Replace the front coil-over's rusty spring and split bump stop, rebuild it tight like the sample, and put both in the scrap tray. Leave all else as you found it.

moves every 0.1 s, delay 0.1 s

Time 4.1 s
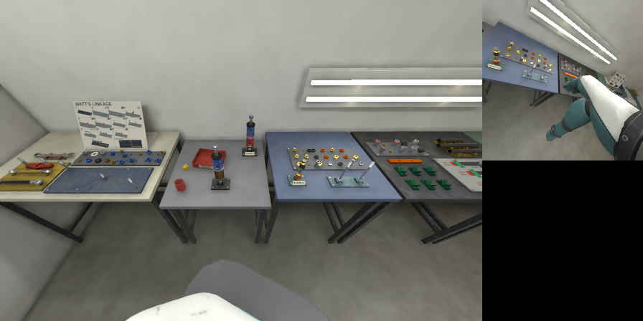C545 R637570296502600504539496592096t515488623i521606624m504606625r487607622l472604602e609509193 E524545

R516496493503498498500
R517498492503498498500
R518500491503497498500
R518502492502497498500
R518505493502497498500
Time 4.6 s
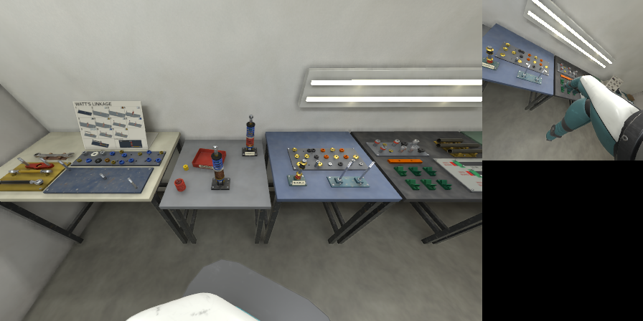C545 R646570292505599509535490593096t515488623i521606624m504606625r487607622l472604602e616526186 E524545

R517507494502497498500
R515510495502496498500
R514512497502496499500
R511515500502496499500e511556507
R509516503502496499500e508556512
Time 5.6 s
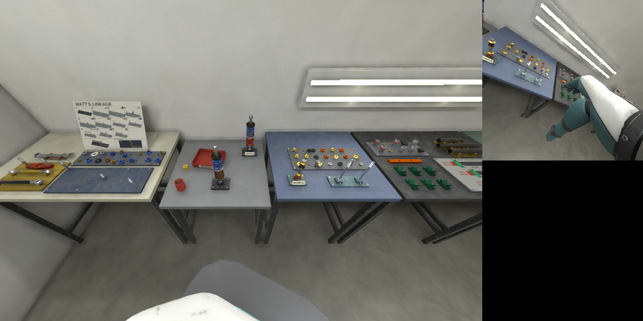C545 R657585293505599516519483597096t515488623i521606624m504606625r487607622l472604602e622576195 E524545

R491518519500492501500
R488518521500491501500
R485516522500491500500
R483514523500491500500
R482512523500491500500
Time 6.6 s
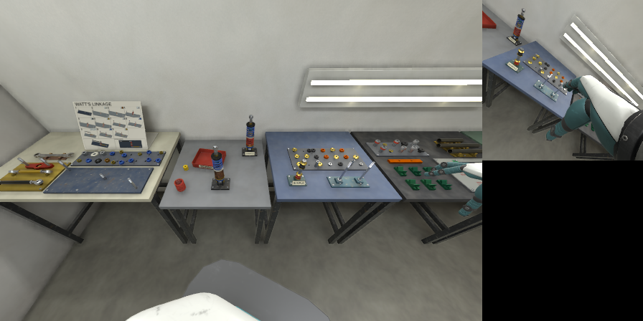C545 R643600314498599517490483598096t515488623i521606624m504606625r487607622l472604602e613601227 E524545

R486502513500494500500
R487500511500496500500
R490499508500497500500
R493499504500498500500
hold
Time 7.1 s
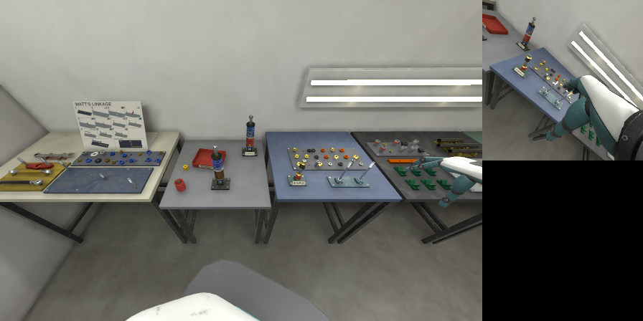C545 R637601319497599517482483597096t515488623i521606624m504606625r487607622l472604602e610603234 E524545

R498498500
hold
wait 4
R497497499
R497496499
hold
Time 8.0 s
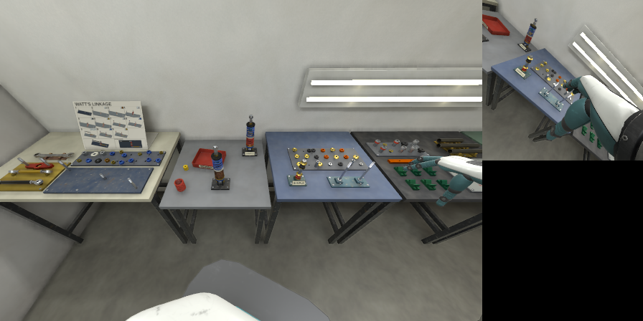C545 R637601320497599517481483597096t515488623i521606624m504606625r487607622l472604602e609603234 E524545

hold
hold
B500501501
B500507506
B500516515
B500527524
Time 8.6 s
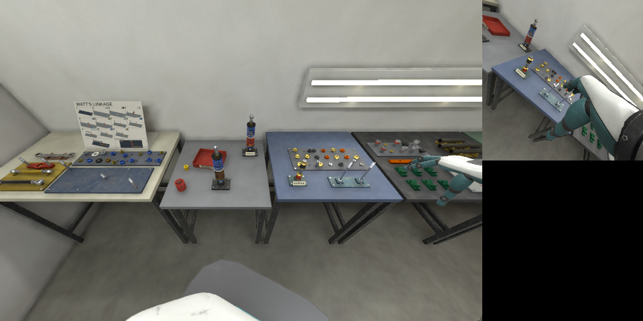C545 R636601320496598517481483597096t515488623i521606624m504606625r487607622l472604602e607603237 E524545

B500537533
B500546541
B499553549
B499558553
B499563557
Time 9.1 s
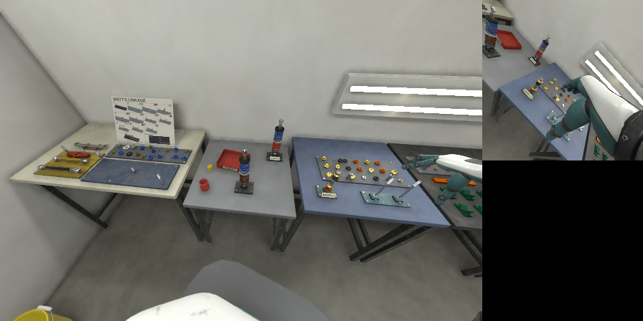C545 R636601320497599517481483597096t515488623i521606624m504606625r487607622l472604602e605603238 E524545

B498566560
B497568562
R498498498 B497569563
B498565560
B499563557
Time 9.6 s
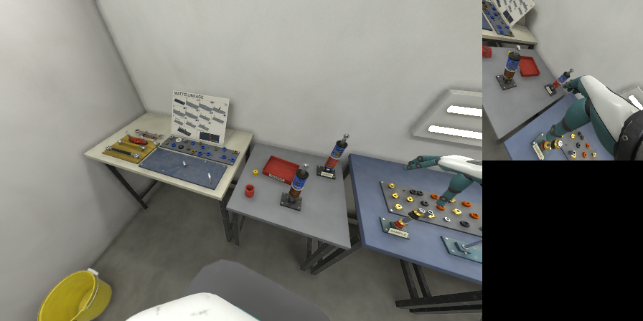C545 R636601319497599517481483597096t515488623i521606624m504606625r487607622l472604602e607603237 E524545

B499558553
B499551547
B499544540
B499535532
B500525523
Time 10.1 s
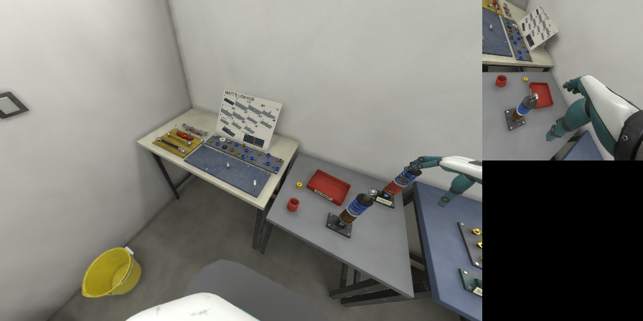C545 R638601319497599517481483597096t515488623i521606624m504606625r487607622l472604602e610603234 E524545

B500515514
hold
hold
hold
hold
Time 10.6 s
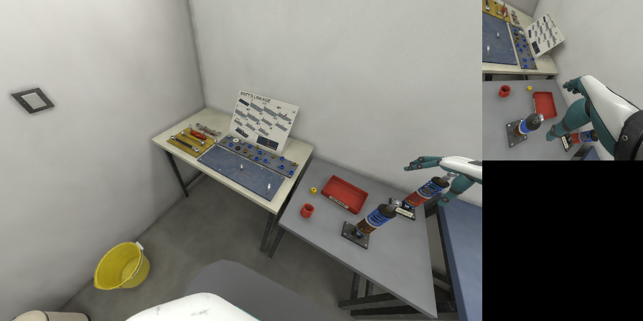C545 R637601319496599517481483597096t515488623i521606624m504606625r487607622l472604602e610603233 E524545

hold
hold
hold
hold
hold
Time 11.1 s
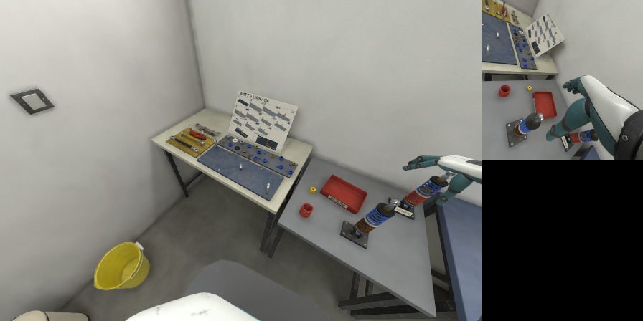C545 R637601319497599517481483597096t515488623i521606624m504606625r487607622l472604602e610603234 E524545

hold
hold
E496500
E479499
E449498
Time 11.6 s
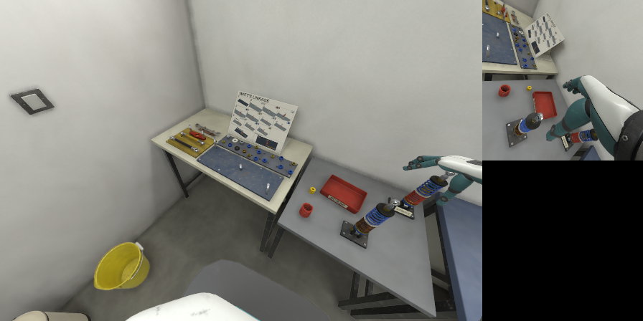C545 R636601321496599517480483597096t515488623i521606624m504606625r487607622l472604602e609603235 E524545

E415497
E386496
E368495
E363495
E373495
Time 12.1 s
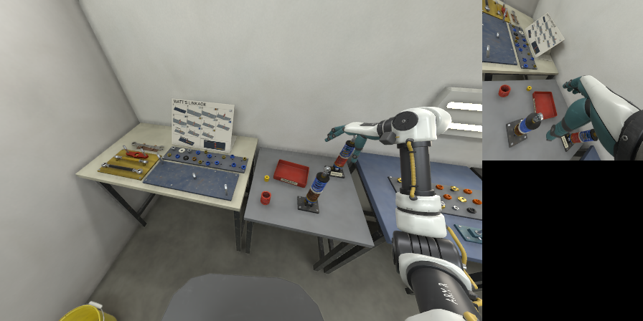C544 R572601374489599513435483574096t515488623i521606624m504606625r487607622l472604602e591604287 E494544

E395496
E429497
hold
hold
hold
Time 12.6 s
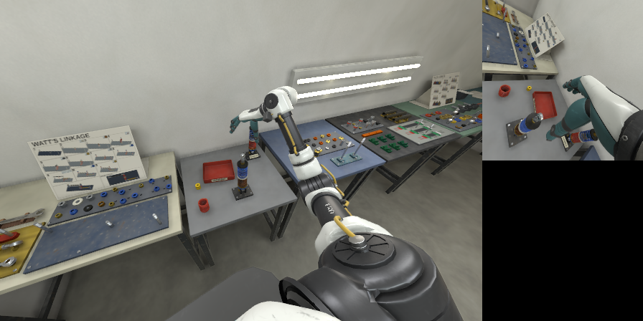C543 R501602390484599507409483539096t515488623i521606624m504606625r487607622l472604602e556604320 E468543

hold
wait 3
Rm500498500
Ri498500500m500481499r500489501l500498501
Ri496500500m500456485r500458494l502476507
Ri495500500m502444462r502436467l506446496
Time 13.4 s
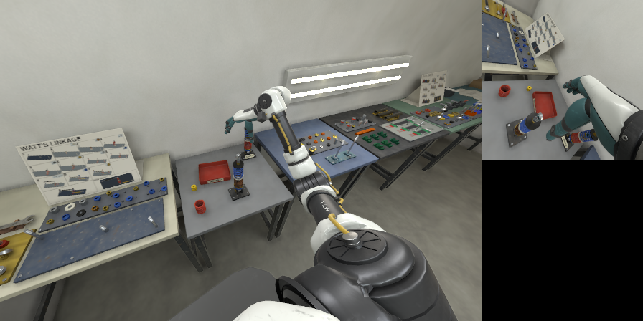C543 R499602390484599506409483538093t515488623i519606624m504586623r487592623l472599605e555604320 E468543

Ri496500500m502457456r503447447l507438468
Rm502480467r502475452l504460454
Rl502486464
Rm500498493r500500493
Rt500501501i500498501m500500495r500500497l501501493
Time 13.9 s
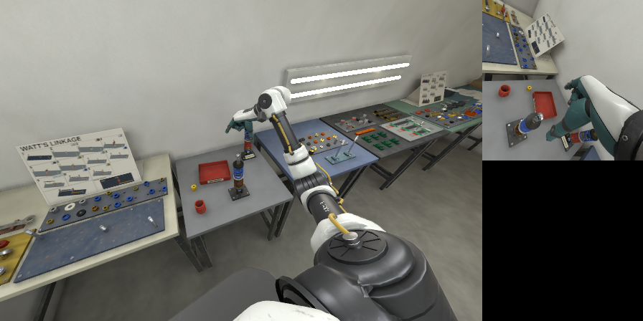C543 R499602390484599506409483538072t515488623i515605624m506543578r490540568l478538564e555604320 E468543

R499503499t500512501i500483501
R498511499500501500500i500484501
R497517499499506499500t500514501i500487500l500500499
R496519498498512498500i500489500
R496517499498516497500t500505498i500487500
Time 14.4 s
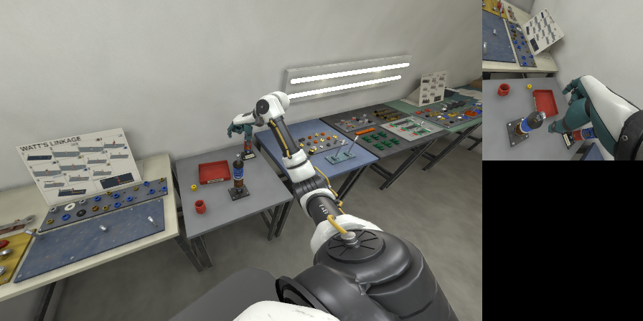C543 R498608390486599506412484545047t515503625i515587625m506544574r490540566l478539559e554608318 E468543

R497516499498518497500t500509499i500487500
R497514499497519497500t500511500i500495500
R497513499497519497500t500512500i500496500
R497513499497518497500t500501500i500498500
R497513499498518497500t500510499i501486498m500500499r500500499l501500499
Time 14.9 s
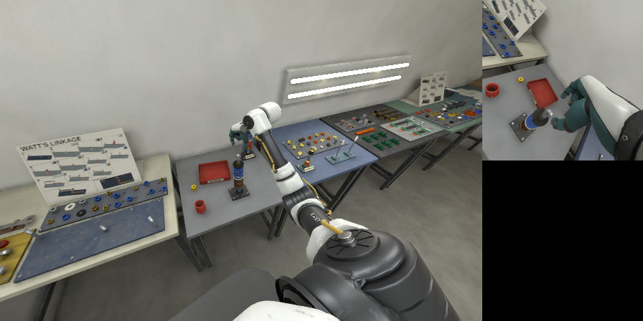C543 R497616391492600505430491571029t515515624i516575625m506544574r490540566l478539559e545616313 E468543

R497513499498518496500t500503500i500499500m500500501r500500501l501500500
R498513499497518496500t500504500i499501500r500500501
R498515499497518497500t500507499i500497499m501500500r500501500
R498517499497518497500t500501500i499502500m501500500r500501500
R499519499498514497500m500500499r501500500
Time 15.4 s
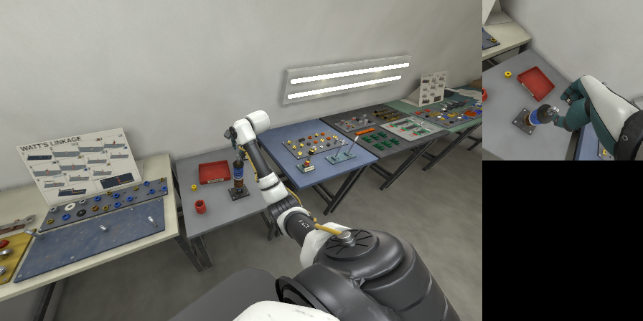C543 R497625391498600501456499590018t515523624i516569624m507543574r490541566l479539559e534621308 E468543

R499517499m499500500r500499500
R500513498500502499500
R500506498
hold
R499498499
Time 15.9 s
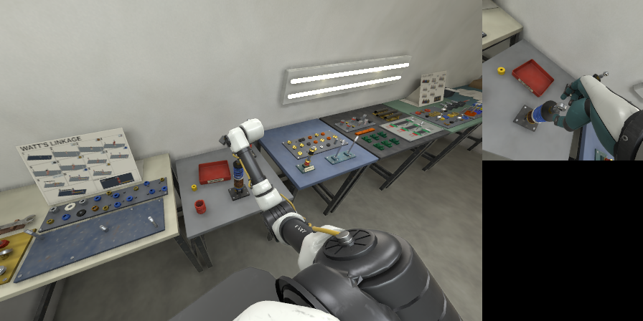C543 R497631391500600500461500592023t515520624i515573625m506543574r490540566l479539559e532623305 E468543

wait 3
Rt500505500i500496500
R500498499500499500500
R501499499i500496500
R501499499500499500500t500504500i500496500
Ri500496500
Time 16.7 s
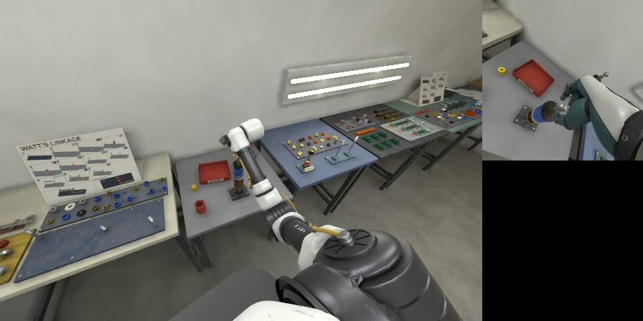C543 R497631391500600500461500592017t515525624i515570625m506543574r490540566l479539559e532623306 E468543

R501498499t500503500i500496500
Rt500503500i500496500
Rt500503500i500496500
Rt500503500i500496500
Rt500503500i500495500
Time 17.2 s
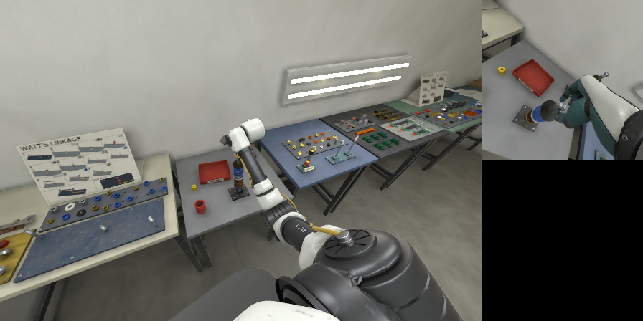C543 R497631391500600500460500592010t515529624i516564625m506543574r490540566l479539559e533623306 E468543

Rt499503500i500495500
Rt499503500i500495500
Rt500504500i501495500
Rt500504500i500495500
R499498498t500504500i500495500
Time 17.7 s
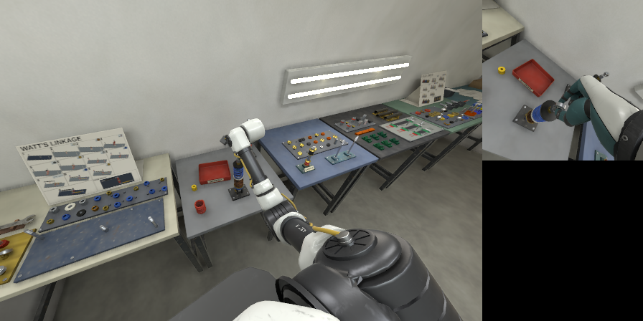C543 R497631391500600500460500592002t515534624i516558626m506543574r490540566l479539559e533623306 E468543

Rt501505499i501494498
Rt501506498i502493497m500500498r500501499l500500499
Rt501509498i502490497r500501498l500500498
Rm501500497
R499498498500497500500m501500497r500500497l500500498
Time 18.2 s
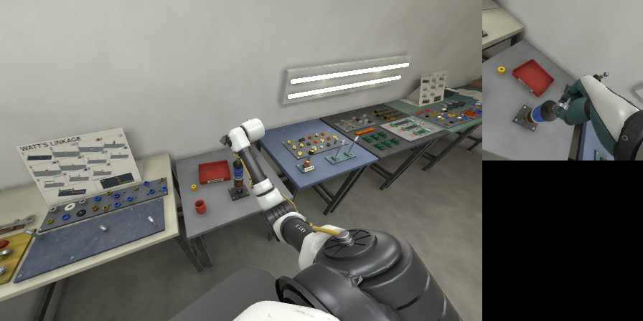C543 R497631391500600500460500592000t515535624i517556626m506543572r490541565l479539558e532623306 E468543

R500499498500491500500l500501498
R500499498500487500500t501509497i501489496m500500498r500501497
R500499498500485500500t501510497i502488496m500500498l500501498
R499499498500485500500t500511496i502487495
R499499498500485500500t499512496i503486495
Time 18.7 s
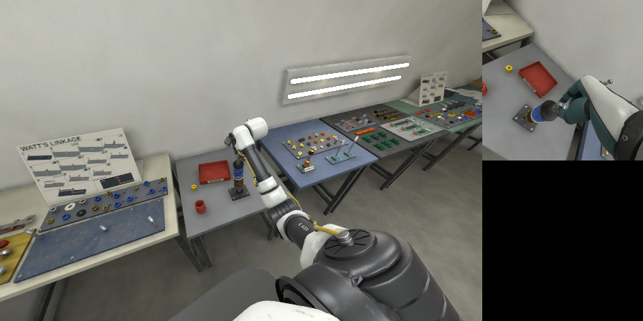C543 R497631391500600500445500583000t517536625i516556626m507544569r490541561l478540555e537621308 E468543

R499499497500485500500t498513495i503485494
R499499497500485500500t497514495i503483494r500500499
R499499497500485501500t497515495i503482493m500500499
R499499497500484501500i503480492l501500499
R500499498500487500500t496516494i504478491
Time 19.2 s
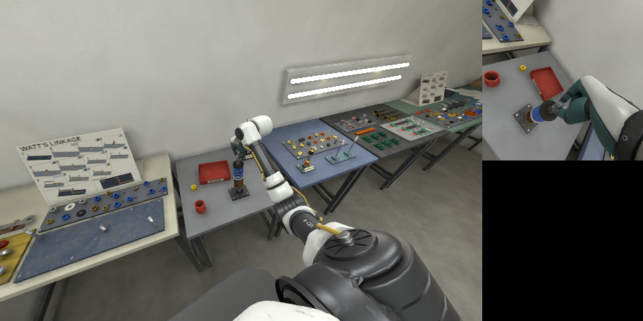C543 R497631391500600501426500567000t518537624i517557627m507544568r490541560l478541555e542618310 E468543

Rt496517493i503477490m500500499r500500499
Rt496518493i505476490r500501499l500500499
R499499497t496520492i504477489m500501499
Rt500521492m500501499r500501499
R500499498500499500500t503523491i505477489m500501499
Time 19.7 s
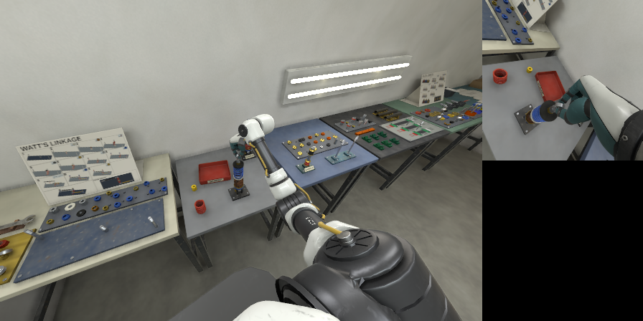C543 R497631391500600501420499560000t513537624i517553625m507544566r490542559l479541553e543618311 E468543

R500499498500493500500t505524490m500500499r499500499l500501499
R500499498500488500500t506525490i503477489m500500499
R501499499500490499500t507526489i505476488m500500498r500500498
Rt506527488i505474487l500500499
hold
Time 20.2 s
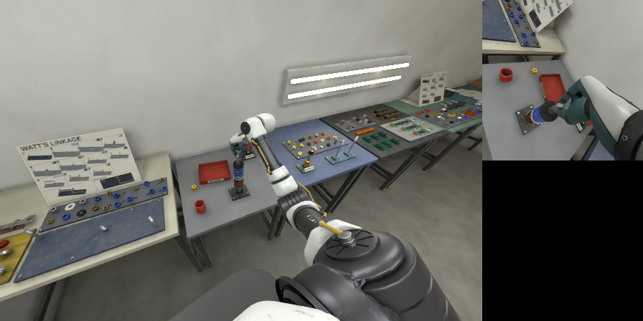C543 R497631391500600501413499550000t513537624i517553625m507545565r490542558l478542552e544616313 E468543

Rt506529487i505472485m500500499r500501499
hold
R500499498499491500500t506525489i505476488l500500499
R500499498499475499500t506523490i504478489
R500499499500462499500t506521492i503480491
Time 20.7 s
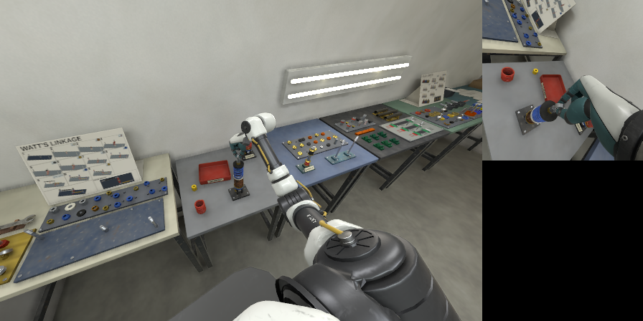C543 R497631391499600500409499542000t513537624i516553625m507545563r490543556l478541551e544613315 E468543

R500499499500457500500t506520492i504481491
R501499499500456500500t504520493i503482492
R501499499500456500500t504519493
R500499498500465499500i503482492
R500499498500481499500t503518493
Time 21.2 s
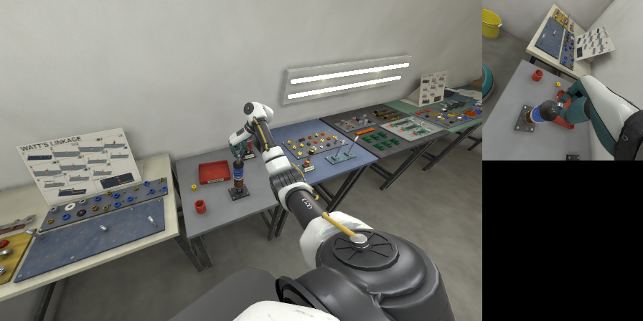C543 R497631391499600500404499471000t515537624i520553626m507545563r490543556l478541551e532598327 E468543

Rt504516494i500484493l501501500
Rt504518494i500483493
hold
R500498498500500500500t506517494i497482492
Rt508516494
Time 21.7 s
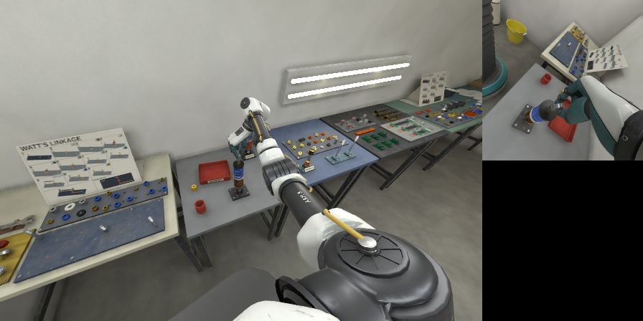C543 R497631391499600500408499461000t512539624i525551625m507545563r490543556l478542551e531596327 E468543

Rt510516494i495483491
hold
Rt511517493i498483492
Rt510518493i500484493
Rt507514496i500487495
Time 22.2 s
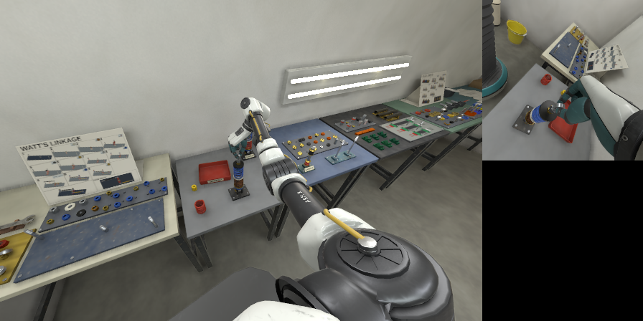C543 R497631391499600500408499461000t515537624i520553625m507545563r490543556l478542551e531596327 E468543

R501499497501502499500t501505499i499495498
R501499497501504499500t498499500i501500500
R501499498500504499500t498497500i501502500
R501500498500507500500t499495500i500504500
R500500498500521500500t500486499i499515499m500499505r500498503l500498504
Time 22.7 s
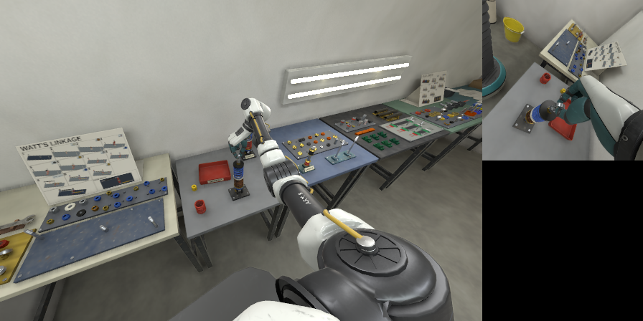C543 R497630391500600500406500466001t514534625i519555626m507545563r490543556l478542551e532598326 E468543

R500499498500537500500t500490500i497518499m500500506r500499503l500499503
R500499498500549500500t501494500i496518498m500500506r500498507l501498506
R499498498501554500500i497505500m499500506r500500504l500499503
R498498498501555500500i499498501m499499505r500500504l500500503
R497498498500555500500r500500502l500500502
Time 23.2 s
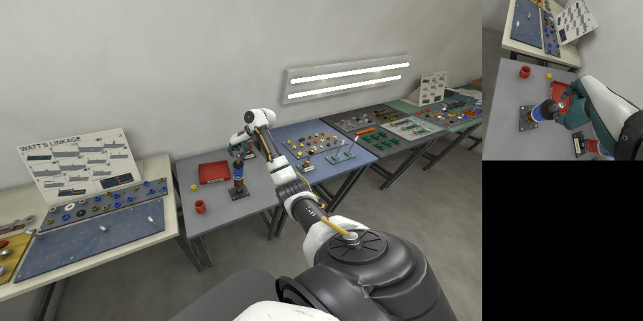C543 R497631391501600500407500535019t515524624i515573625m506544571r490541563l478540556e543615314 E468543

R498498499500556500500m500500502r500500502
R499498499500556500500
R499498499500556500500r500499501l500500501
R499499498500556500500r500499501
R499499498500556499500
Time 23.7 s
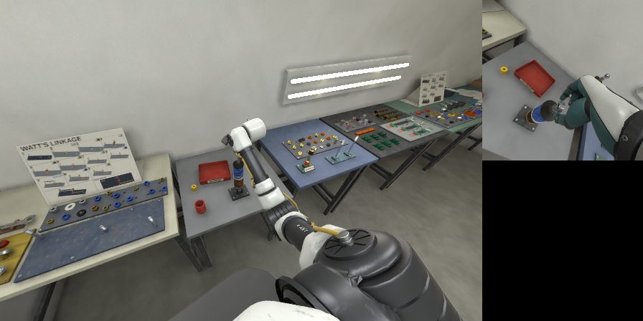C543 R497631391499600500476500597017t515524624i516570626m506543574r490541565l478540558e526624304 E468543

R499499498500556498500r500500501l501499501
R499498499499556498500
R499498499499556499500
R499498499499555499500
R499498498500555499500
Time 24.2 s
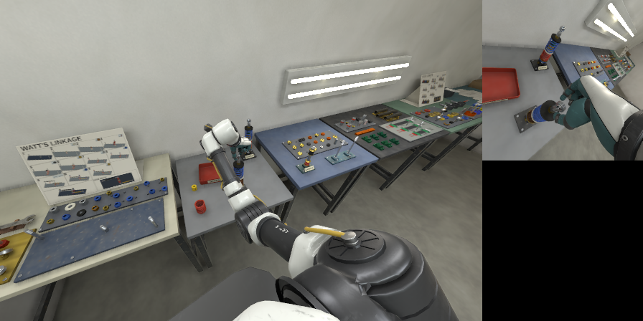C543 R498631391499600500566501575017t515524624i516570626m506543574r490540566l479539560e507615306 E468543

R499498498500541499500
R500497498500520499500
hold
hold
hold
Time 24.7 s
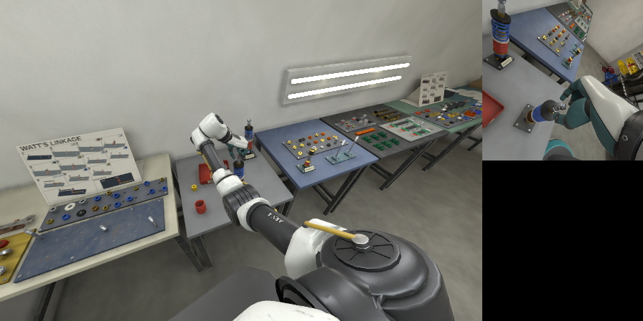C543 R498631391500600500593500538017t515524624i516570626m506543574r490540566l479539560e502608310 E468543

R499499499500498500500t500505500i499494500
R499499499500497500500
R499499498500496501500t500505500i500494500
R500498498501496501500t500505500i501493500
R500498499501496500500t500504500i501493500
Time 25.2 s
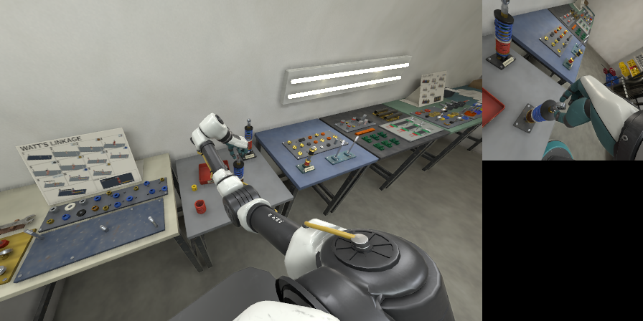C543 R498631391500600500591501542009t515529624i515564626m506544574r490540566l479539560e503609310 E468543

R500498499500493499500t500505500i501493500
R500498499500477500500t500505500i501493500
R500499498500458500500t500505500i500498499
R500499498500448500500t500505500
R499499498500445500500t500502499i501493498
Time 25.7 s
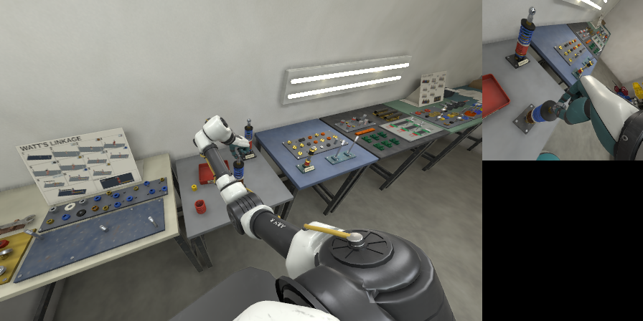C543 R498631391500600500567500574001t515535625i516558626m506544574r490540566l479539560e509618304 E468543

R500499498500444500500t500506497i502488497m500500498r500500498l500500499
R500498499500445500500t500510496i503483495m500500497r500500497l500500497
R500498499500445500500t500511496m500500497l501500497
R499499498500444501500m500500497r500500497
R499499497500444501500t500513496i502488496m500500497r500500497l501501497
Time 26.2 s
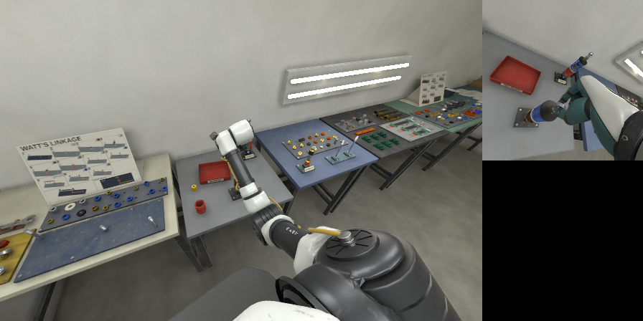C543 R498631391501600500478500598000t516535624i517555626m506544571r490540563l479539557e530623305 E468543

R499499497500445501500m500500497
R500499498499445500500t501512496m500500497r500500497
R500499498499444500500m500500497r500500497l500500498
R500499499499444500500
R500499499499446500500m500500497r499501497l500500498
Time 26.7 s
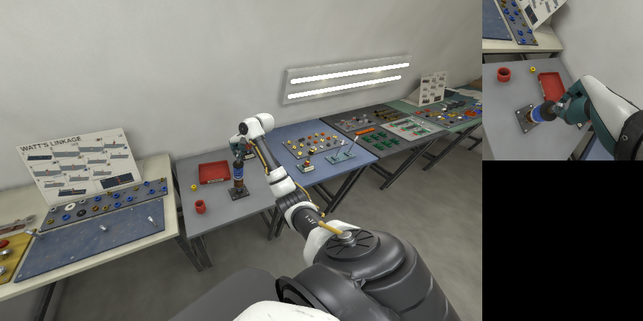C543 R497630391501600501407500538000t515536624i517555626m506544567r491540559l479540554e542612317 E468543

R501499499499448500500
R501499499500452500500
R501499499500464500500m500501498r500501499l500501499
R500499499500482500500
hold
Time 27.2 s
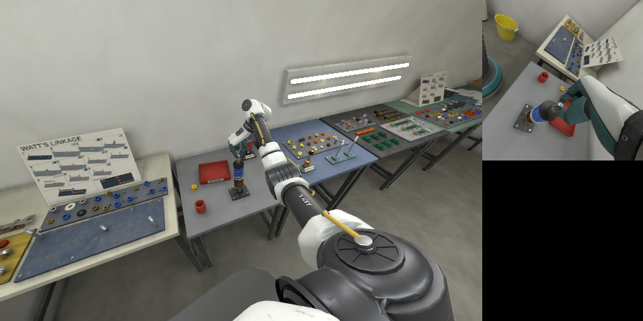C543 R497630391499600500407500463000t517536624i517555626m506544564r490541557l479541552e531597327 E468543

R501499498t499511496r500501499l500501499
hold
hold
R500499499500502499500t500508497i501492497
R501499499500503499500t500502499i500498499
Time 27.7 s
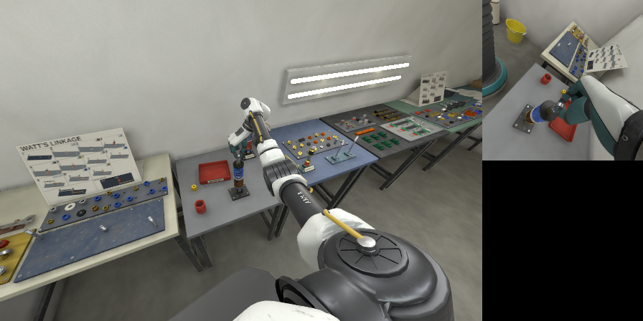C543 R497630391499600500407500462000t516536624i517555626m506545563r490542556l478542551e531597327 E468543

R501499499500504500500t500499500i500502500
R501499499500507500500t500497500i500503500
R500499499500521499500t500494500i499506500m500500501r500500501l500499501
R500499499500537499500t500487500i499515499m500501504r500500503l500498504
R500499498501548500500t500491500i498516498m500500505r500499504l500499503
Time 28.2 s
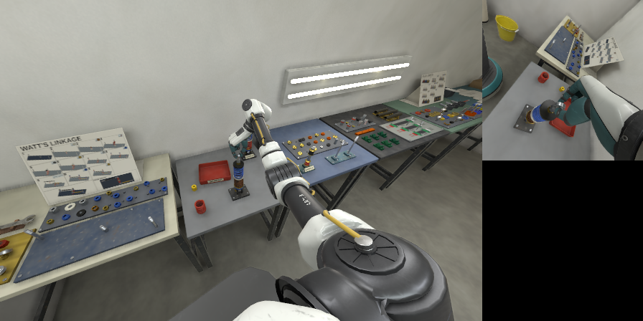C543 R498631391501600499402500482005t516532624i517559626m506545563r490542556l478541551e538604323 E468543

R500498497501553500500i498511499m500499508r500498507l501499505
R499498497500555500500i499502500r500500504
R498498498500555501500i500497501m500499505r500500504l500500503
R497498499500555500500m500500503r500500502l500500502
R498498499500556500500t499500500r500499503
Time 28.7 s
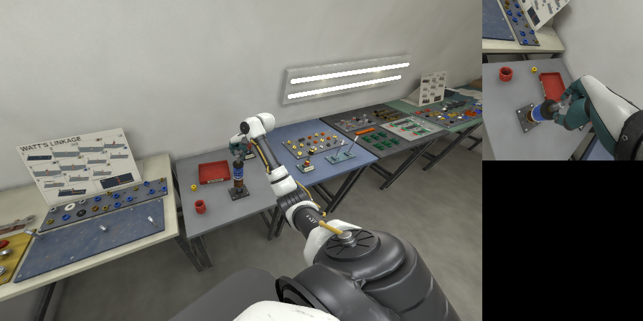C543 R497631391500600500426500568018t516524624i515571625m506544572r490541563l478540557e540620309 E468543

R499499499500556500500l500500502
R500499499500556499500m500500501
R499499498500556499500l500500501
R499498498500556499500l501499501
R499499498499556499500
